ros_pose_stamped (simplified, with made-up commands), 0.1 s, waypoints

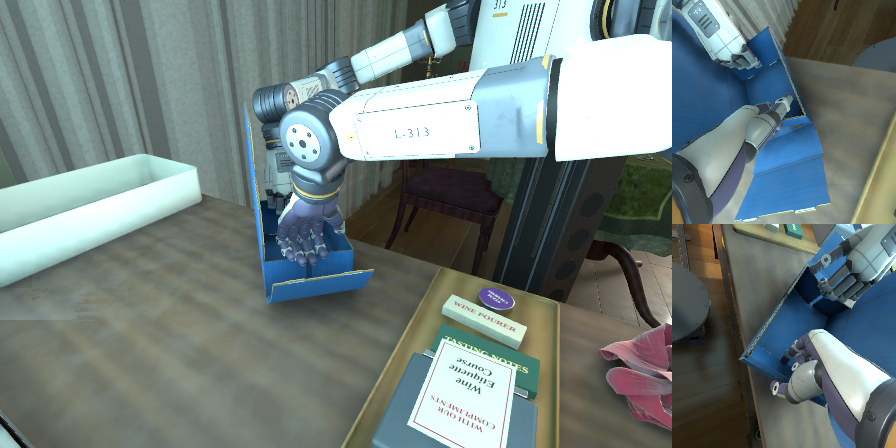R 525 -77 775, -1 -27 -96, 2 96 -27, 17, tips 15 25 125, 15 70 126, 7 43 74, -10 40 66, -22 40 59. L 516 168 798, -10 31 -95, -13 94 32, 0, tips 65 -96 80, 23 -80 105, 5 -84 112, -14 -78 106, -31 -69 91. Camera 632 576 1099, -26 -84 -47, -96 29 2
right_pose: {position: {x: 0.5250, y: -0.0770, z: 0.7749}, orientation: {x: -0.011, y: -0.990, z: 0.137, w: 0.005}}
right_gripper: {position: 0.0173}
right_thumb: {thumb_x: 0.0151, thumb_y: 0.0245, thumb_z: 0.1247}
right_index: {index_x: 0.0152, index_y: 0.0703, index_z: 0.1258}
right_middle: {middle_x: 0.0065, middle_y: 0.0434, middle_z: 0.0739}
right_ring: {ring_x: -0.0096, ring_y: 0.0403, ring_z: 0.0658}
right_little: {little_x: -0.0217, little_y: 0.0395, little_z: 0.0592}
left_pose: {position: {x: 0.5161, y: 0.1676, z: 0.7975}, orientation: {x: 0.071, y: -0.984, z: -0.158, w: 0.040}}
left_gripper: {position: 0.0000}
left_thumb: {thumb_x: 0.0646, thumb_y: -0.0960, thumb_z: 0.0798}
left_index: {index_x: 0.0229, index_y: -0.0799, index_z: 0.1050}
left_middle: {middle_x: 0.0050, middle_y: -0.0839, middle_z: 0.1115}
left_ring: {ring_x: -0.0137, ring_y: -0.0781, ring_z: 0.1058}
left_little: {little_x: -0.0313, little_y: -0.0688, little_z: 0.0912}

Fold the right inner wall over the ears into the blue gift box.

right_pose: {position: {x: 0.5252, y: -0.0835, z: 0.7749}, orientation: {x: -0.011, y: -0.992, z: 0.122, w: 0.006}}
right_gripper: {position: 0.0000}
right_thumb: {thumb_x: 0.0184, thumb_y: 0.0611, thumb_z: 0.1087}
right_index: {index_x: 0.0215, index_y: 0.0311, index_z: 0.1080}
right_middle: {middle_x: 0.0065, middle_y: 0.0434, middle_z: 0.0719}
right_ring: {ring_x: -0.0096, ring_y: 0.0403, ring_z: 0.0628}
right_little: {little_x: -0.0207, little_y: 0.0395, little_z: 0.0562}
left_pose: {position: {x: 0.5153, y: 0.1711, z: 0.7892}, orientation: {x: 0.072, y: -0.981, z: -0.174, w: 0.045}}
left_thumb: {thumb_x: 0.0645, thumb_y: -0.0960, thumb_z: 0.0796}
left_index: {index_x: 0.0234, index_y: -0.0807, index_z: 0.1060}
left_middle: {middle_x: 0.0050, middle_y: -0.0838, middle_z: 0.1115}
left_ring: {ring_x: -0.0136, ring_y: -0.0802, ring_z: 0.1068}
left_little: {little_x: -0.0320, little_y: -0.0689, little_z: 0.0921}
